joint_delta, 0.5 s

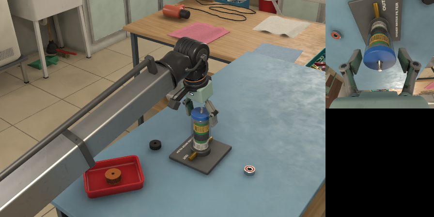R joints 7 105 250 249 1 -93 -1, 1019 -108 139, 21 -1 -98, 9 100 0, 76. Torso joints 449. Base. Camera 219 -646 788, 64 55 -54, 63 -77 -4

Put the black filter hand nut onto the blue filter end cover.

R506536510510543452295500 B500500500
